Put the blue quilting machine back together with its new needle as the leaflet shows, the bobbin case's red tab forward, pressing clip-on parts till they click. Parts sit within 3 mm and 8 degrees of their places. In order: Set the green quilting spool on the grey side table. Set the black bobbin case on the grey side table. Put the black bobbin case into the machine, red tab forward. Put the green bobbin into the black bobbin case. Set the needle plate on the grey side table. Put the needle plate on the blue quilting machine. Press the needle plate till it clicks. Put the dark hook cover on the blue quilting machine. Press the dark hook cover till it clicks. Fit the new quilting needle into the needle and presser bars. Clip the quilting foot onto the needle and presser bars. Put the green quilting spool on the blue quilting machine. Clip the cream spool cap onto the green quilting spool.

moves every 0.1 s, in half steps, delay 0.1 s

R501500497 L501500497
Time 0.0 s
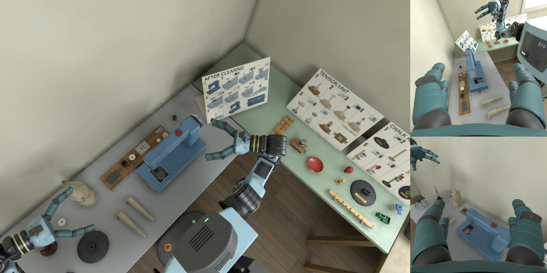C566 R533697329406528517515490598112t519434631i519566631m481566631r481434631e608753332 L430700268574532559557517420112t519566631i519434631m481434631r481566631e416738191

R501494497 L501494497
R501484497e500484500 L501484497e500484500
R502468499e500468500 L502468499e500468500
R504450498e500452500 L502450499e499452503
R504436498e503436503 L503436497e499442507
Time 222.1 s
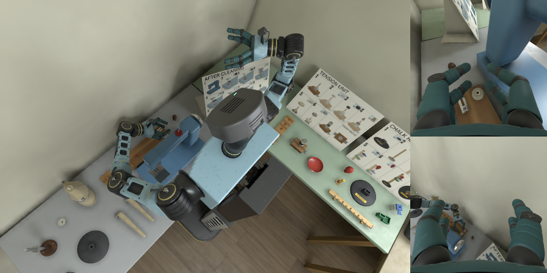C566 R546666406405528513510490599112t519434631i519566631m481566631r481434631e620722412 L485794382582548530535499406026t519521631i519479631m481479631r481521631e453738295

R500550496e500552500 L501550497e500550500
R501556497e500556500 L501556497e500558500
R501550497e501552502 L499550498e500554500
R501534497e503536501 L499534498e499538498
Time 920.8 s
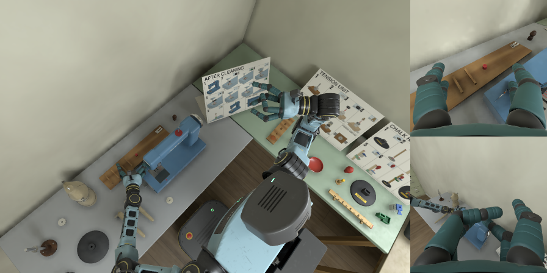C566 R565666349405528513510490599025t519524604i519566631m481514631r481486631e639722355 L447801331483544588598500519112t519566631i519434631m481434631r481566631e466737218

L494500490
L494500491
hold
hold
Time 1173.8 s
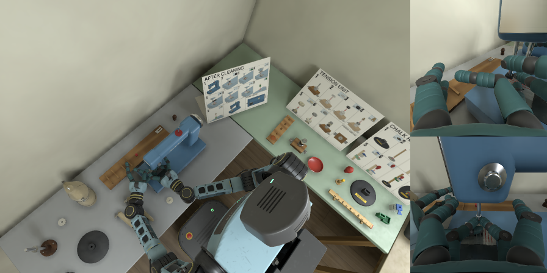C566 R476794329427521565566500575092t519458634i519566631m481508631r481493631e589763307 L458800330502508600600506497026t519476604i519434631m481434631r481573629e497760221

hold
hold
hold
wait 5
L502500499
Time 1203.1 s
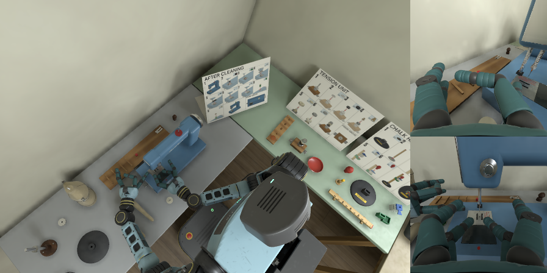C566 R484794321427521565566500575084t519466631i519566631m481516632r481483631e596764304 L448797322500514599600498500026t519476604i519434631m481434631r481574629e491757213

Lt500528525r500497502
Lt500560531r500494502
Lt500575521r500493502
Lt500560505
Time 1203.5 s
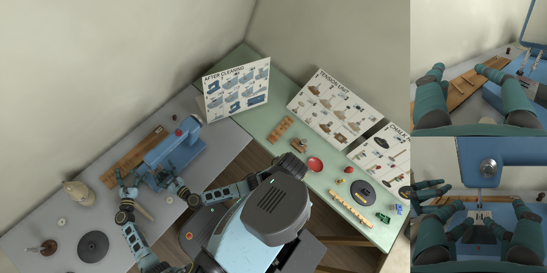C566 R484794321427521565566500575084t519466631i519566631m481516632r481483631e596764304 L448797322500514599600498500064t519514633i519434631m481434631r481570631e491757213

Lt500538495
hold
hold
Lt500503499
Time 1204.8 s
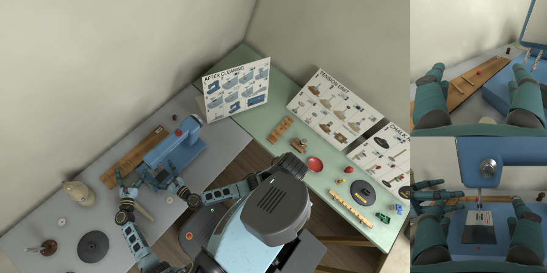C566 R484794321427521565566500575112t519435631i519566631m481565631r481435631e596764304 L448797322500514599600498500112t519566631i519434631m481434631r481566632e491757213

R561480449500496500500t500511500i500488500m500488500r500512500e556502494 L506454439497502503500t500488500i500512500m500512500r500488500
R583476438500484500500t500511500i500488500r500512500e588500510 L516430422486504503500
R587476443500470500500t500510500i500489500m500489500r500511500e603492531 L533414426477508503500t500489499i500511499m500511499r500490499
R585478455500460500500t500510499i500489499m500490499r500511499e610484552 L543408435468510502500t500489499i500511499m500510499r500491499
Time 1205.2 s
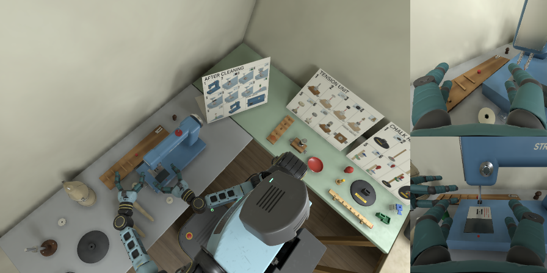C566 R491792316425521563565500576098t519443632i519557631m481556632r481444631e603764303 L448792315500516599600500500098t519556632i519443632m481443632r481557632e490755203

R583480460499454498500t500510499i500489498m500490498r500511496e607476567 L548406442466512501500t500489497i500511499m500511499r500490500
R582480462499454498500t500511494i500489493m500489493r500512491 L548408442464512502500t500487489i500512491m500512492r500489494
R583480460499452498500t500513487i500486486m500487487r500516485 L549408439464512502500t500483483i500514486m500513487r500489489
R585480459499452498500t500516483i500484483m500484483r500516484 L547408435464512502500t500485484i500517483m500516483r500485484
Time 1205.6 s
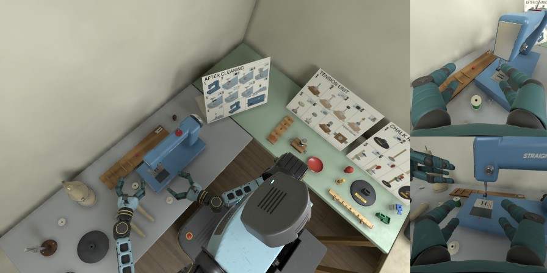C566 R503788308413523544546500589073t519456630i519544629m481545630r481457628e620761312 L454778306504534594600501495071t519542628i519455630m481455630r481546631e475735185

R585480459500452500500t500513485i500486485m500486485r500513486 L543412435466510501500t500489488i500514486m500514485r500485484
R585482459499452498500t500510490i500490490m500490489r500509491 L531436453474506500500t500491493i500510490m500510489r500488488
R585482459499452498500t500508494i500491493m500491493r500508494 Lt500491497i500508494m500509494r500491492
R583482460499452498500t500508497i500492496m500492496r500508497 Lt500497499i500508497m500509497r500492496
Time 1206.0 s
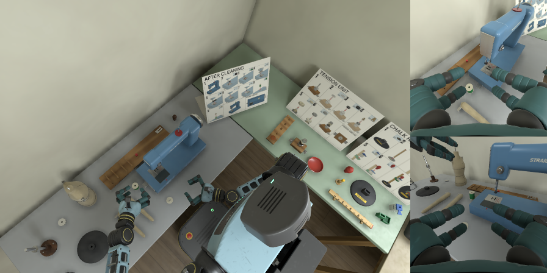C566 R516785301405524521521500598039t519473612i519528612m481528613r481473612e634753324 L461765295509551586599500490037t519526610i519473612m481472612r481529614e467710178

R583482460499452498500t500501499i500497499m500497499r500502499 L504496498t500496499i500502498m500503498r500492497
R583482460499452498500t500508495i500488493m500488493r500512493 Lt500498500i500504499m500504499r500498499
R586482456499450498500t500503498i500495497m500495497r500505497 Lt500499500i500501499m500501499r500499499
R587482458500450500500t500509495i500489493m500488493r500512493 Lt500498498i500506497m500506497r500496497
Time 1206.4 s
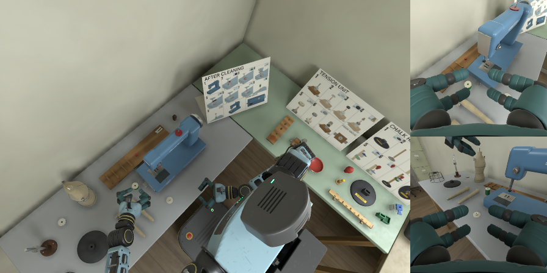C566 R531782293404526493493500600021t519481607i519518607m481518607r481483607e644739337 L461764294509553584599500489025t519520609i519478609m481479609r481521610e467708177

R583482460502452499500t500499502i500503503m500503503r500497503 Lt500499500i500501500m500501500r500499500
R560488471501466497500 Lt500497499i500504498m500504498r500495498
R534494484 Lt500500501i500500501m500499501r500500501
R514498492500492500500m500503502
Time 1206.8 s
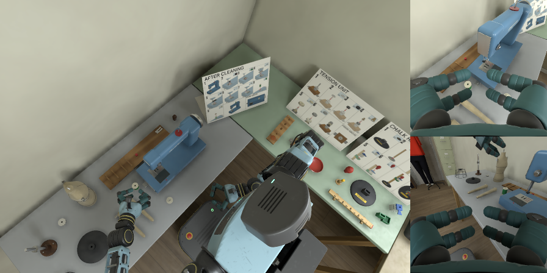C566 R543780287408527471470500595019t519482608i519517608m481517608r481483608e647729344 L462764295509553584599500489020t519518608i519482608m481482608r481519608e467708177

Lr500501501
Li500499501
hold
hold
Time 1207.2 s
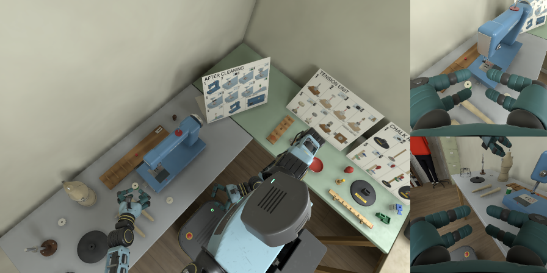C566 R543780286409526469468500595022t519481609i519519609m481519609r481482609e646728345 L461764294509553584599500489021t519519609i519481609m481481609r481519609e467708177

R502504499 L502504499
R502514499e495514504 L502514499e498512501
R500532500e495532504 L502532499e498528501
R500550500e497548503 L502550499e498546501
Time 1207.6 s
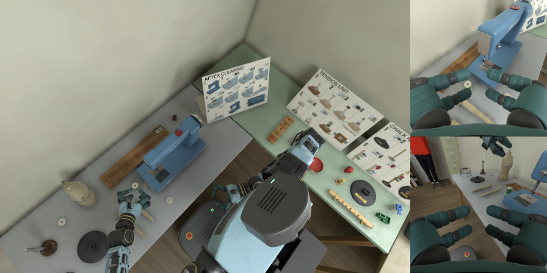C566 R543782286409526469468500595022t519481609i519519609m481519609r481482609e646730345 L461766295509553584599500489022t519519609i519481609m481481609r481519609e467710177

R502566499e497560499 L502566499e499558503
R502564499e497560499 L502564499e501560502
R502560499e498556501 L502558499e500558500
R502552499e500552500 L501552497e502554499
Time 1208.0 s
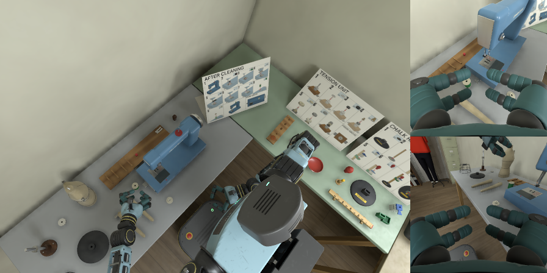C566 R543791286409526469468500595022t519481609i519519609m481519609r481482609e646737345 L462775295509553584599500489022t519519609i519481609m481481609r481519609e467717178

R502550499e501550502 L501548497e500550500
R502550499e502552499 L502550499e500550500
R502552499e500552500 L502552499e500552500
R502548499e503550501 L502548499e500550500
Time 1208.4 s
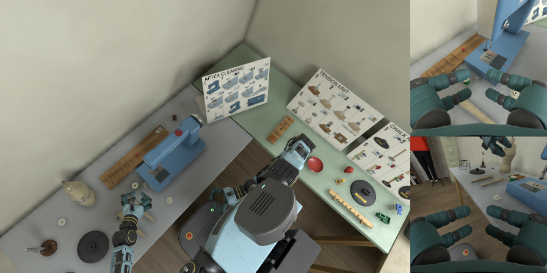C566 R543800286409526469468500595022t519481609i519519609m481519609r481482609e645748345 L461784295509553584599500489022t519519609i519481609m481481609r481519609e467727178

R502534499e503542503 L502534499e501542497
hold
hold
hold
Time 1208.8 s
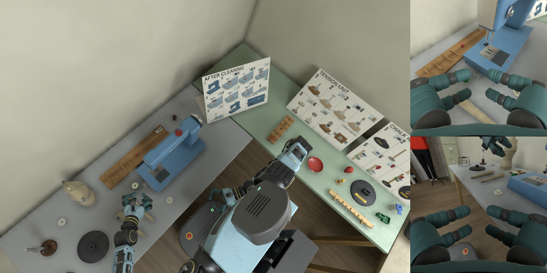C566 R543804286409526469468500595022t519481609i519519609m481519609r481482609e646753345 L461788294509553584599500489022t519519609i519481609m481481609r481519609e467732177

R502502499
hold
hold
hold
B507502494
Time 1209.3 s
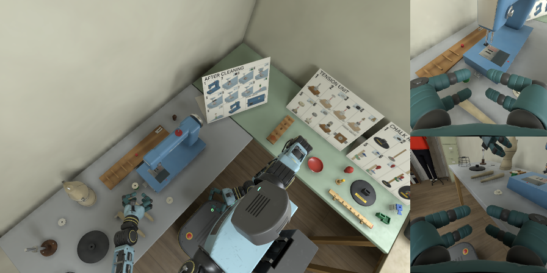C566 R543804286409526469468500595022t519481609i519519609m481519609r481482609e646753345 L461788295509553584599500489022t519519609i519481609m481481609r481519609e467732177

B520506485
B535511474
B546514466
B554516460
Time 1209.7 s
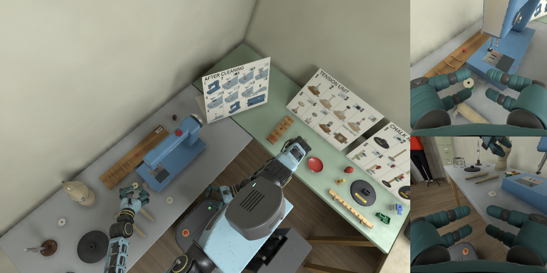C566 R537804292407526474473499596022t519481609i519519609m481519609r481482609e643753346 L456788304513553584599500484022t519519609i519481609m481481609r481519609e458732185

B557517458
L504498498 B556516458
B550514463
B540511470
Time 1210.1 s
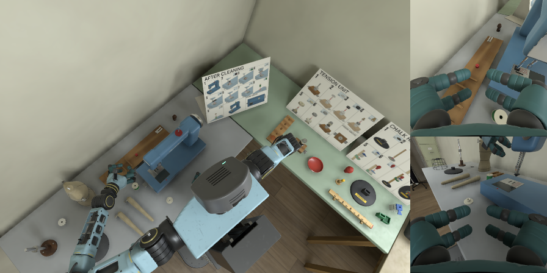C566 R520804308405527485485500599022t519481609i519519609m481519609r481482609e633753348 L441789330524553581596499472022t519519609i519481609m481481609r481519609e430732210

B526508480
B511504491
hold
hold
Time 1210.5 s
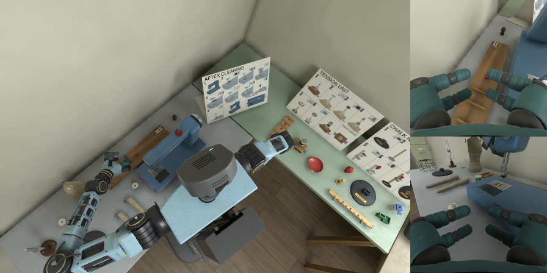C566 R515804315404527490489500599022t519481609i519519609m481519609r481482609e628753350 L437788340527553580595500468022t519519609i519481609m481481609r481519609e417732224

hold
hold
hold
hold
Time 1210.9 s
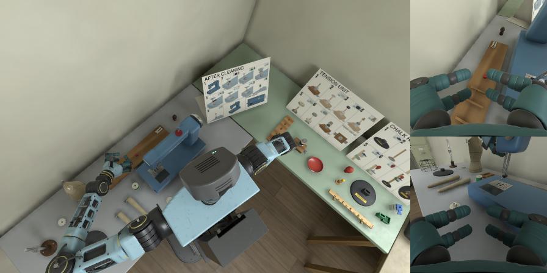C566 R515804315404526490489500599022t519481609i519519609m481519609r481482609e628753350 L437788340527553580595500468022t519519609i519481609m481481609r481519609e417732224

hold
hold
hold
hold
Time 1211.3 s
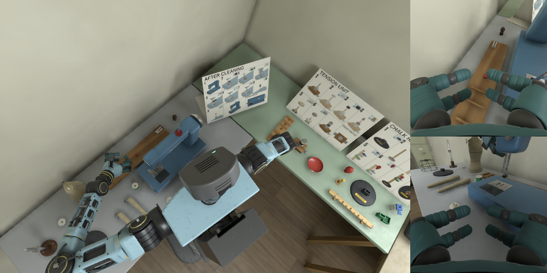C566 R515804314404526490489500599022t519481609i519519609m481519609r481482609e628753350 L437788340527553580595500468022t519519609i519481609m481481609r481519609e417732224

hold
hold
hold
L516506517500504500500
L530514537498508501500
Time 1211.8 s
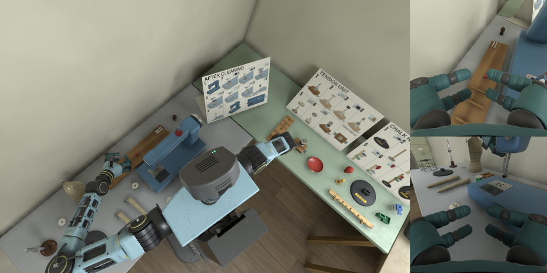C566 R515804314404526490489500599022t519481609i519519609m481519609r481482609e628753350 L438788340528553580595500468022t519519609i519481609m481481609r481519609e417733225

L550524564498514501500
L561530581497516503500
L570534592497518503500
L574534597497520503500
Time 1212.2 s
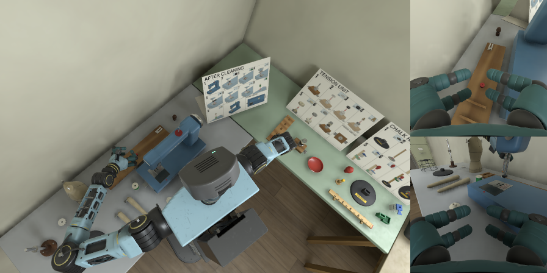C566 R515804315404527490489500599022t519481609i519519609m481519609r481482609e628753350 L446793352534554577592500460022t519519609i519481609m481481609r481519609e417745236

L576534601498520501500
L576534601498520501500
L577536600499520503500
L577536600499518503500e536542621
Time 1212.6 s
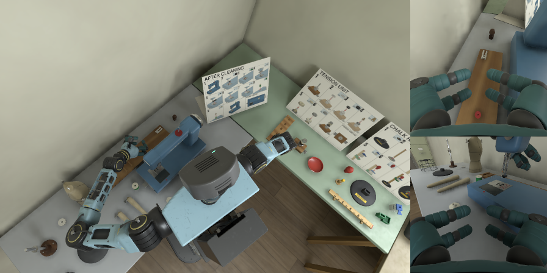C566 R515804315404527490489500599022t519481609i519519609m481519609r481482609e628753350 L458799368542555572586500450022t519519609i519481609m481481609r481519609e420756254

L577536598499518503500
L576536596497518503500
L576534590499520503500
L573532583499518503500
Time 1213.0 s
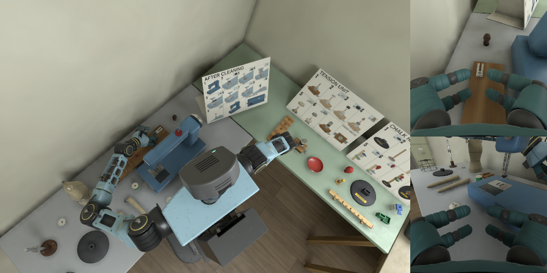C566 R515804315404526490489500599022t519481609i519519609m481519609r481482609e628753350 L470805384549557566580500441022t519519609i519481609m481481609r481519609e428761273

L565530569499516503500
L552524554499512503500
L534514531
L519506514
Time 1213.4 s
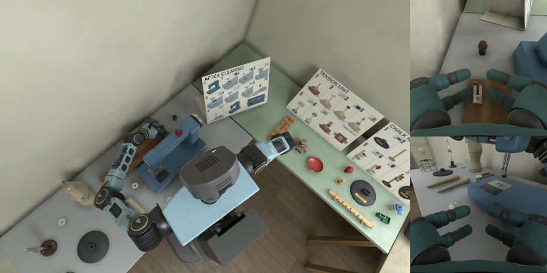C566 R516804315404526490489500599022t519481609i519519609m481519609r481482609e628753350 L480809394554557562575500434022t519519609i519481609m481481609r481519609e437763285

L505502502
hold
hold
hold
hold
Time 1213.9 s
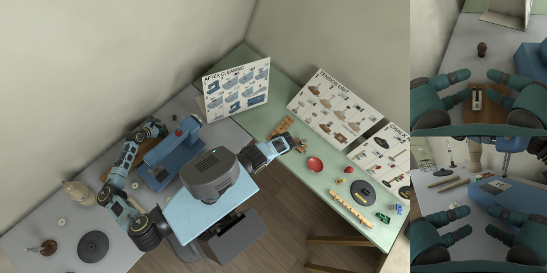C566 R516804315404526490489500599022t519481609i519519609m481519609r481482609e628753350 L480809394554558562575500434022t519519609i519481609m481481609r481519609e438763286

hold
L497500497
hold
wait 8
L497512497
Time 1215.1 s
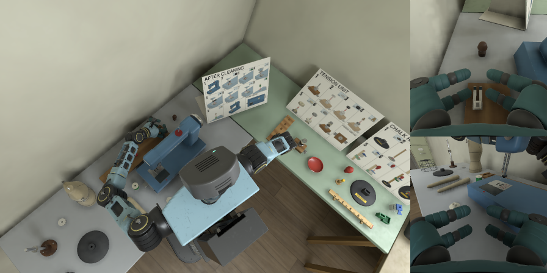C566 R516804315404526490489500599022t519481609i519519609m481519609r481482609e628753350 L480810394554558562575500434022t519519609i519481609m481481609r481519609e438763286

L496526495
L496532495
L498528496
hold
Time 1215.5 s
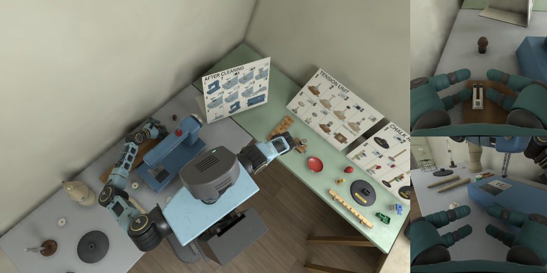C566 R516804315404526490489500599022t519481609i519519609m481519609r481482609e628753350 L479813394554558562575500434022t519519609i519481609m481481609r481519609e439765286

L499508498
hold
hold
hold
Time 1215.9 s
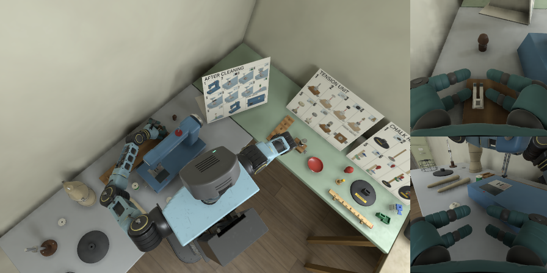C566 R516804315404526490489500599022t519481609i519519609m481519609r481482609e628753350 L479815394554558562575500434022t519519609i519481609m481481609r481519609e440765286

Lt500495500i500505500m500505500r500495500
L499504498
Lt500495500i500505500
Lt500495500i500505500m500505500r500495500
L497504499502500499500t500495500i500505500m500505500r500495500
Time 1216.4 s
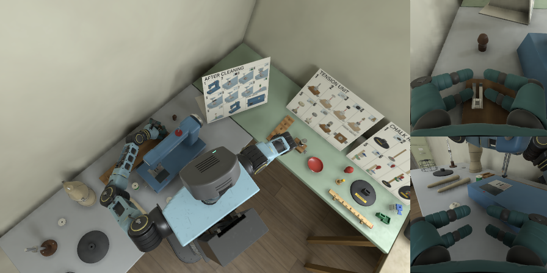C566 R516804314404526490489500599022t519481609i519519609m481519609r481482609e628753350 L480815394554558562575500434013t519514609i519485609m481485609r481517609e440765286

Lt500495500i500505500m500505500
Lt500495500i500505500m500505500r500495500
Lt500495500i500505500m500505500r500495500
Lt500496500i500505500m500505500r500495500
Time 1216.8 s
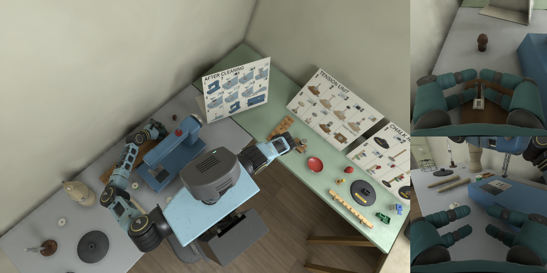C566 R516804314404526490489500599022t519481609i519519609m481519609r481482609e628753350 L480815394554557562575500434000t519507609i519491609m481490609r481516609e440765286

L498498501t500499500i500502500m500501500r500499499
L498490501t500499499i500502498m500502498r500497498
L498474501t500499498
L500452500t500498498i500503498m500503498r500495498
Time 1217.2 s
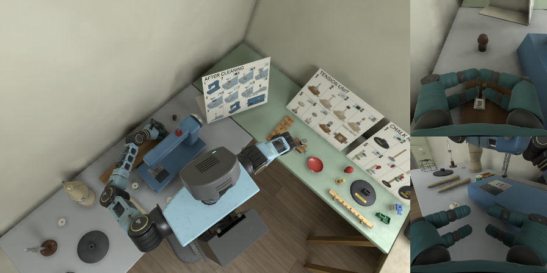C566 R516804315404526490489500599022t519481609i519519609m481519609r481482609e628753350 L479814394554557562575500434000t519506610i519493610m481492609r481516610e440765286

L500452496
L500466496
hold
hold
